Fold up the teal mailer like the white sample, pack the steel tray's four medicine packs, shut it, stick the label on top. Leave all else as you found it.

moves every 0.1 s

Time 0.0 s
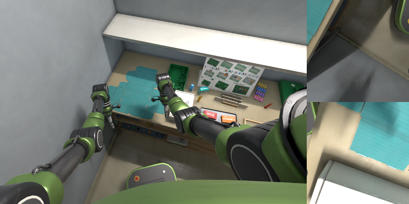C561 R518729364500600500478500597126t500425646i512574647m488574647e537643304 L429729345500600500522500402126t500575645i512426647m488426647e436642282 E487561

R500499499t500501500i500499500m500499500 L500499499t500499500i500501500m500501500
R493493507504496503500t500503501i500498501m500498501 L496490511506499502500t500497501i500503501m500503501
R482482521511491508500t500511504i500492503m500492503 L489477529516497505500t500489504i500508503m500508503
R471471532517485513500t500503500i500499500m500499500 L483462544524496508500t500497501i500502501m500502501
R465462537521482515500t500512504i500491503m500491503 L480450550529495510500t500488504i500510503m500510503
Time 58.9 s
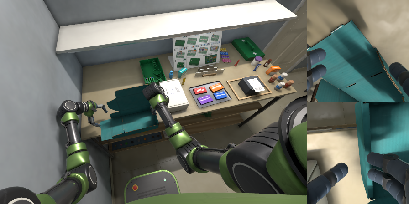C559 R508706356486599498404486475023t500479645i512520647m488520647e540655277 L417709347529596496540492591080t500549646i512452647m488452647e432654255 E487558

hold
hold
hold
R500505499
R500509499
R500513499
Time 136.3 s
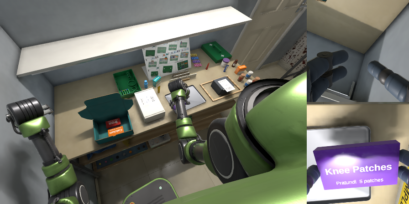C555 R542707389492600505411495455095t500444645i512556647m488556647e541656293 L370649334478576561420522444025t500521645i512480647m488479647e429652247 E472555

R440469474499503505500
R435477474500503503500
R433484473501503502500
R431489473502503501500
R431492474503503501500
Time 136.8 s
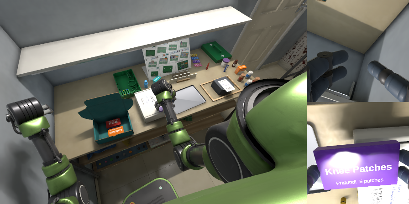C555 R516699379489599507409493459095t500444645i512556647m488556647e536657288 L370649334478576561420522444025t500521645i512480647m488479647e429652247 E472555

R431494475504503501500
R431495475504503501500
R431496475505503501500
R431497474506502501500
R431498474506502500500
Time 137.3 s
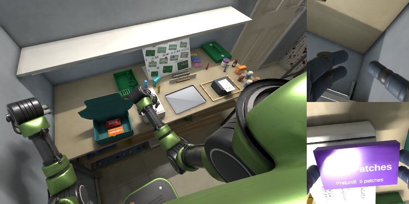C555 R492697370489599513408495462095t500444645i512556647m488556647e530656286 L370649334478576561420522444025t500521645i512480647m488479647e429652247 E472555

R431498474506502501500
R431499475507502501500
R431500475507501502500
R431502475508500502500
R432504475508500503500
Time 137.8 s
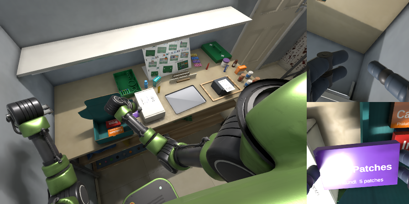C555 R462698360489596524407498463095t500444645i512556647m488556647e520654286 L370649334478576561420522444025t500521645i512480647m488479647e429652247 E472555

R433507474508502502500
R434508474507503502500
R440509476506505501500
R449508479504505501500
R466506485
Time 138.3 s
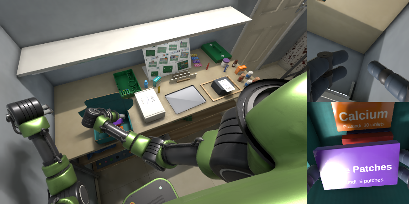C555 R438701351489594533405500468095t500444645i512556647m488556647e506649287 L370649334478576561420522444025t500521645i512480647m488479647e430652247 E472555

R482502491501502501500
hold
hold
hold
hold
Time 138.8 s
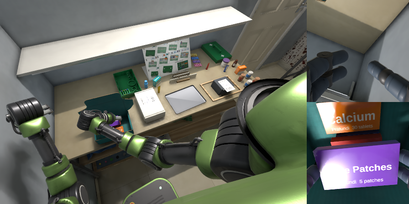C555 R435702350489593534405500469095t500444645i512556647m488556647e502647287 L370649334479576561420522444025t500521645i512480647m488479647e429652247 E472555

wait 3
R502500500
hold
hold
R505503491492500497500
R508509484485500495500
R508520481482500494500
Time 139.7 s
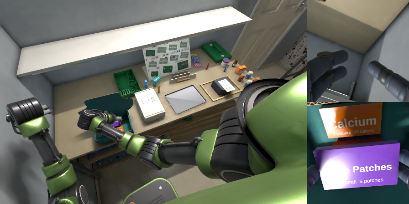C555 R436703348491596528405500469095t500444645i512556647m488556647e502647288 L370649334479576561420522444025t500521645i512480647m488479647e429652247 E472555

R507530483485500495500
R505534489490500497500
R504533493494500498500
R502529496
R502526498t500506500i500495500m500496500
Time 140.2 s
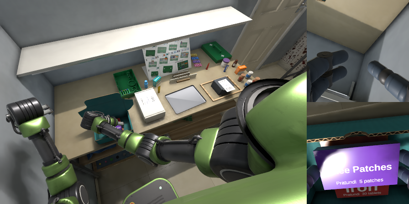C555 R438715343496599514405500469095t500444645i512556647m488556647e499644290 L370649334479576561420522444025t500521645i512480647m488479647e429652247 E472555

R502518499t500502500i500498500m500499500
R502510499t500499500i500501500m500501500
Rt500498500i500502500m500502500
Rt500497500i500503500m500503500
Rt500496500i500504500m500504500
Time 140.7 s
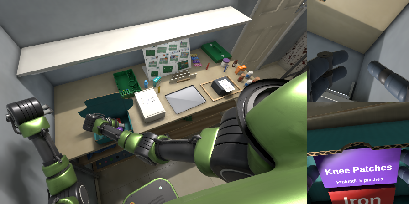C555 R438720343496599514405500469099t500442645i512558647m488559647e498644291 L370649334479576561420522444025t500521645i512480647m488479647e429652247 E472555

Rt500493500i500505500m500505500
Rt500495500m500503500
Ri500502500m500502500
hold
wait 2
R501485500 L509524495500503493500t500503500i500498499m500498499
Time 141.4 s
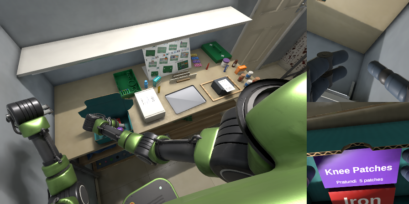C555 R438720343496599514405500469110t500436645i512563647m488563647e498644291 L370649334479576561420522444025t500521645i512480647m488479647e429652247 E472555

R500470501501500500500 L517549491501506485500t500504500i500496499m500497499
R499455505505500502500 L523571487501509479500t500505500i500495500m500495500
R498448508509500504500t500503500i500498500m500497500 L526578485502510476500m500496500
R497454510512502512500t500504501m500498500 L527580484502510475500t500505500i500495500m500495500
R497463510512504520500t500504500i500497500m500498500 L527581484501510475500i500496500m500496500
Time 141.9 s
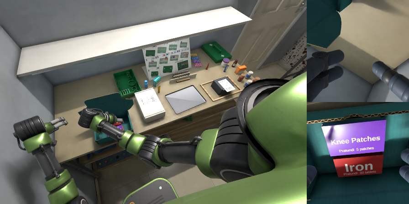C555 R436704346489597523405497470105t500439646i512561647m488561647e502646289 L379676329508577563424545454037t500528646i512474647m488474647e433656236 E472555

R498472508511508526500 L527581485501509475500t500509500i500490500m500491500
R498476506509511528500t500505501i500496501m500496501 L526577486501509476500i500492500m500492500
R497477504507516527500t500504500i500495500m500496500 L520556490501506483500t500506500
R496477502505519526500t500505500 L512531494501504490500
R495476501503522525500i500496499m500497499 L505511497
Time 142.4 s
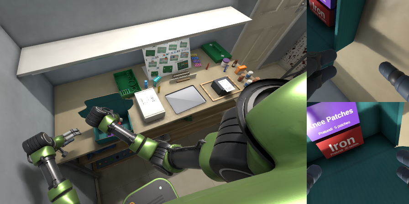C555 R434694348462585538407465485094t500445646i512556647m488557647e513653284 L387700325533571562433564462053t500536646i512465647m488465647e434657230 E472555

R495476500501523524500t500504500i500496500m500497500
R495475500500524523500t500504500i500495500m500496500
R496475499499525522500t500504500i500495500m500495500
R496475498499525522500t500504500i500495500
R495476498500524523500t500504500i500495500m500496500
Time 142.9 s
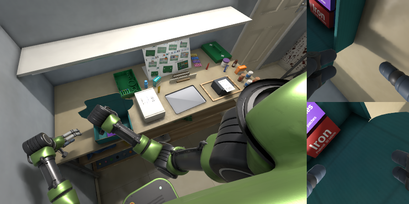C555 R431684349453571552423438514083t500450646i512549647m488551647e517654282 L387700325534571562434565462054t500536646i512465647m488465646e434657230 E472555

R495478497501523524500t500505500i500495500m500495500
R495479497502522525500t500508500i500491500m500491500
R495479500502522526500t500505500i500495500m500488500
R494480502502520525500t500505500i500495500m500495500
R496486503501515518500t500505500i500495500m500495500
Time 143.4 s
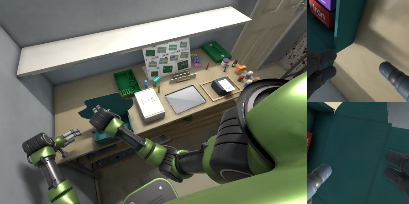C555 R429676349450553568454417531066t500458646i512541647m488541647e522656279 L387700325534571562434564462054t500536646i512465647m488465646e434657230 E472555

R498491502t500503500i500498500m500499500
Rt500506500i500495500m500495500
Rt500501500i500499500m500499500
Rt500505500i500496500m500496500
Rt500499500i500501500m500499500
Ri500501500
Ri500501500m500501500
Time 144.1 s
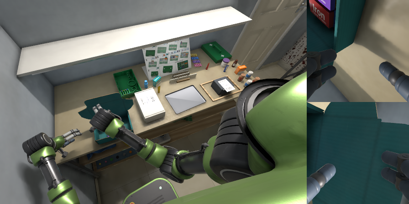C555 R428674350450550571460414533058t500462646i512538647m488537647e522656278 L387700325534571562434564462054t500536646i512465647m488465646e434657230 E472555

B498503495
B492511481
B485522462
B480532447
B478535443
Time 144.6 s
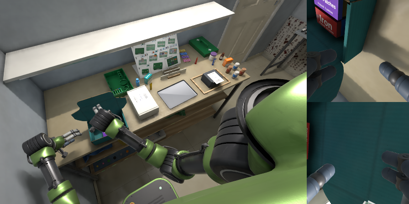C556 R428674349450550571460414533059t500462646i512538647m488538647e521656279 L387700324533571562433564462054t500536646i512465647m488465646e435657229 E472555

B479532448
B484523461
B492511480
hold
hold
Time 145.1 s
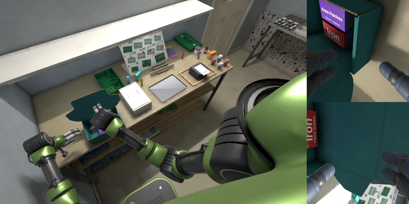C555 R429674351450550571460414533059t500462646i512538647m488538647e523656279 L388700326534571562434564462054t500536646i512465647m488465646e435657231 E472555

hold
hold
hold
hold
hold
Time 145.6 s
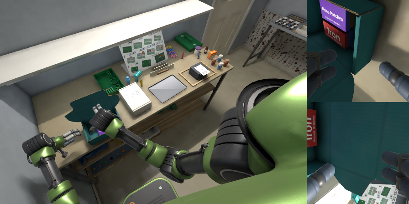C555 R428674350450550571460414533059t500462646i512538647m488538647e523656279 L388700325534571562434565462054t500536646i512465647m488465646e435658231 E472555

hold
hold
hold
R501499499
hold
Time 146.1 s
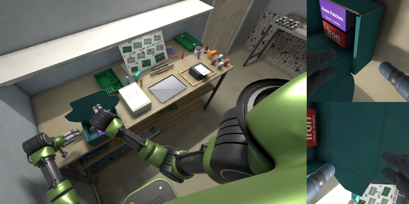C555 R428674350450550571460414533059t500462646i512538647m488538647e522656278 L387700325534571562434564462054t500536646i512465647m488465646e434657230 E472555

hold
E507500
E529503
E559505
E582508
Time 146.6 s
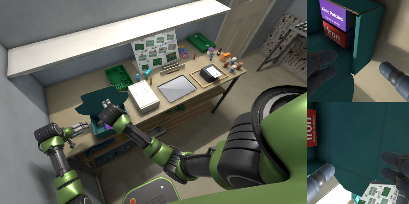C556 R444674358460550577465414538059t500462646i512538647m488538647e528656275 L401700339542571557429564471054t500536646i512465647m488465646e435657239 E480556

E587508
E567506
hold
hold
hold
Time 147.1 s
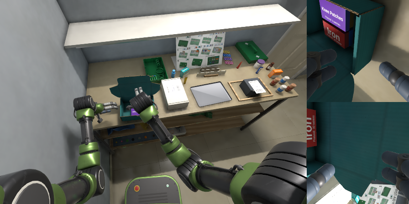C557 R482673369483550585477414546059t500462646i512538647m488538647e539656266 L435700363556571543424564492054t500536646i512465647m488465646e440657257 E496557

hold
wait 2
R501497500
R498484507 L499497499
R495469515501500501500 L497497499
R492458523502500502500 L499504501
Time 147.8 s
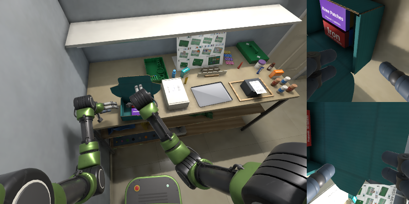C557 R481668372483550585477414546059t500462646i512538647m488538647e538655268 L434699363556571543424564492054t500536646i512465647m488465646e439657257 E496557

R491456528 L503515502
R491467536500504504500 L507524503
R491480544498509506500 L509526504
R492492551496513508500 L507519502
R492497551496514508500
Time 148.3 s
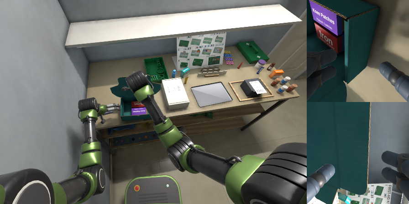C558 R478659386486550586485414548059t500462646i512538647m488538647e530648281 L436707364556571543424565492054t500536646i512465647m488465646e440657258 E496557

R495499537497510506500
R498499520498506504500 L501500499
R500499506
hold
hold
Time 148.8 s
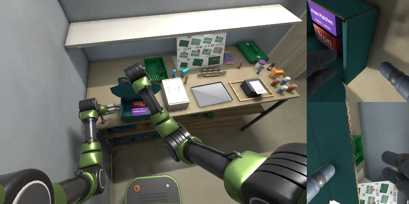C558 R476659395491552585495415552059t500462646i512538647m488538647e526643289 L437708364556571543424564492054t500536646i512465647m488465646e440657257 E496557

hold
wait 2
L501499500
hold
hold
R501509500 L502505499
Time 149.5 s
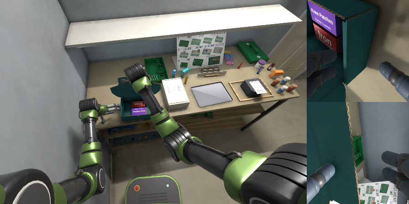C558 R476659395491552585495415552059t500462646i512538647m488538647e526643289 L437708364556571543424564492054t500536646i512465647m488465646e440657258 E496557

R501519500 L502511499
R501528501499500500500 L502517499
R502529500500500500500 L502518500
R502525498506500501500 L501513499
R502519496513500501500 L501507499
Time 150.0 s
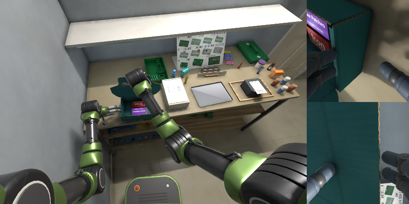C558 R476668396491551585495414551059t500462646i512538647m488538647e527645287 L437713365556571543424565492054t500536646i512464646m488465646e440657258 E496557

R501514494518500502500
R501511493520500502500
R501508492521500502500 Li500503500
R502506492522500502500
R502506491522500502500m500499500
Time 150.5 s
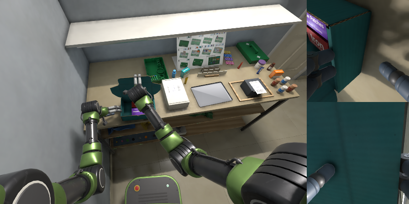C557 R476672394491528596497404528061t500462646i512539647m488540647e532651277 L437714365556571543424565492055t500536646i512463646m488465646e440657258 E496557

R502506492522500502500i500498500m500498500 Li500504500
R502507492522500502500t500499500m500497500
R502509493522500502500i500497500 Li500505501
R502510493522500502500t500498500m500496500
R502513493522500502500i500496500
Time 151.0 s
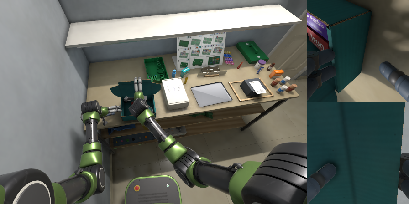C557 R477673392490500600500400500059t500463645i512540647m488540647e537654269 L437714365556571543424565492055t500536646i512463647m488465646e440657259 E496557

R502518493521500502500t500496501m500495500 Li500505500
R502524494519499502500i500495500m500495499 Li500506500
R501530493514499501500t500495501
R501533493508499501500t500499500m500494499
R501533492i500494500 Li500506499
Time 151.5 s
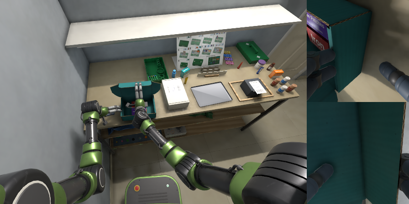C557 R477681389490477597502403477063t500459646i512540647m488540646e537655268 L437713365556570543424565492055t500536646i512463647m488465646e440657259 E496557

R502531493t500502500m500494500 L501502499i500507499
R502524494i500493499m500493500
R502512496t500501500
R502494495497501499500i500493499m500493500
R504478490494501499500i500493499m500493499
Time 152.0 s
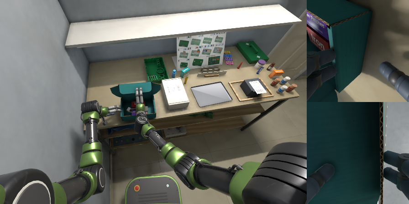C557 R477688387490476597503403476060t500461646i512538647m488538647e537655268 L437713365556570543424565492054t500536646i512464646m488465646e440657259 E496557

R506469482490501499500 Li500507500
R509467475486500499500
R513472468484499497500m500497500
R515478464483497495500i500499500m500499500 L501501499i500508500
R518485462484493491500i500503501m500502501 L501496499
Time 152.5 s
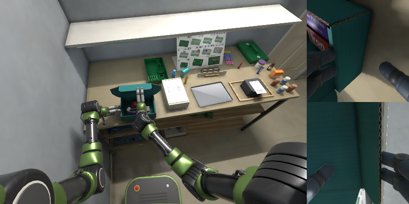C557 R481677378489493599499400493055t500461646i512533646m488533646e545658258 L437713365556570543425565492054t500536646i512464647m488465646e440657259 E496557

R519490462485489488500i500504501m500504501 L500490499
R520495463486486485500m500504501 L499484499
R522497467488485484500i500499500m500501500 L498478499501501501500t500499500i500504499
R528500481492480482500t500504499i500496499m500496499 L492465500503509503500t500495499i500502499m500504499
R536501497497475480500t500504500i500497500m500496500 L486452502506518504500t500491498i500503499m500507499
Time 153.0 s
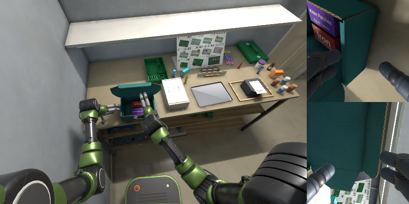C557 R488675364473515595480403510056t500462646i512535647m488535647e555659247 L436707365556571543424564494049t500535645i512471646m488466646e440657258 E496557

R542503509501471480500t500502500m500498500 L480441504509525506500t500498500i500501500m500501500
R544503515503469479500t500510498i500492499m500492499 L478437505510528506500t500491498i500508499m500507499
R545503516504468479500t500503500i500497500m500497500 L479440509510529507500t500499501i500501501m500502501
R545502517504468479500t500506499i500495499m500495499 L481446516510530507500t500495500i500503500m500504500
R545502517504468479500t500515497i500488498m500488498 L485461530510531507500t500486497i500510498m500511498
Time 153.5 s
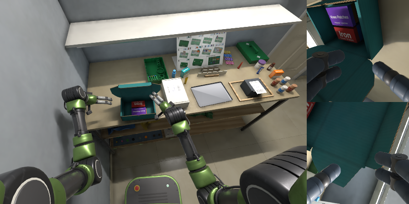C557 R504677369442525578453412494043t500469645i512529646m488529646e556659244 L428685368563572530423556530037t500527645i512475646m488472646e435654266 E496557

R545502518504467479500t500504501i500496501m500496501 L489476544511532507500t500497501i500504501m500504501
R542503519504467479500t500502501i500497501m500498501 L492490557511532507500t500499501m500503501
R538502521504467479500t500503500i500497500m500497500 L494497561511530507500t500501501i500500501m500500501
R527501525503468479500t500502500i500498500m500498500 L497499546508522505500t500501501i500499500
R516500528503468479500t500506499i500495499m500495499 L499500526
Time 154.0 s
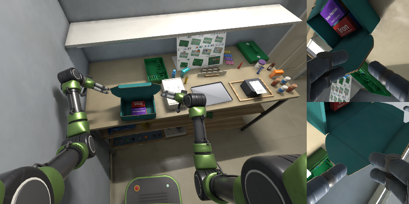C558 R519679377423541549439428465026t500478644i512522646m488522646e554658258 L425679387566574512438543566026t500522645i512480647m488477646e427643287 E496557

R506499532503468479500t500500501i500499501m500499501 Lm500501500
R500499534504467479500t500505499i500496499m500496499
R497499536504467479500t500498501i500501501m500501501
R495499537504467479500i500501500m500501500
R495500537503468479500
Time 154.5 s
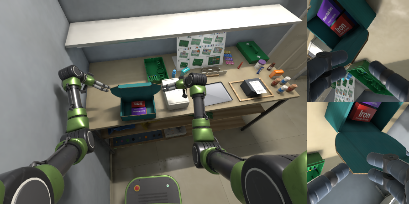C558 R519679390423562516444447436023t500479645i512520646m488520646e554651284 L425679389565575511441541569027t500523646i512479646m488478646e427642289 E496557

R495499535503470480500
R497499525502478485500
hold
R499499503501495496500
hold
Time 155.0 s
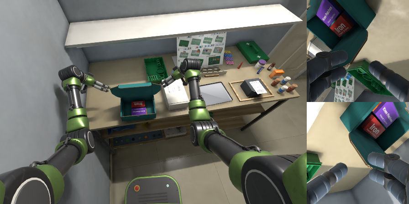C558 R518680398434575498456458421026t500478645i512521646m488521646e552642299 L425680389565575511441542569027t500523646i512479646m488478646e427642289 E496557

hold
hold
R494504499 L507504500
R487509497501501500500 L513508500501500500500
R482513496501502500500 L519512500
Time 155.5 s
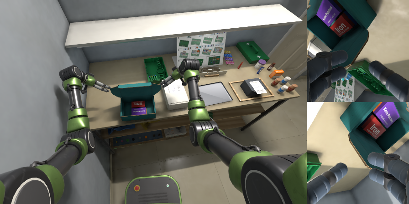C558 R517681398434575498456459420026t500478645i512521646m488521646e551642299 L426681389565575511441541569027t500523646i512479646m488478646e428642289 E496557

R479514495 L521513500
R479514495501503501500 L522514499501499501500
R480513495 L521514499
R485510496 L516510499
L509505500501500500500
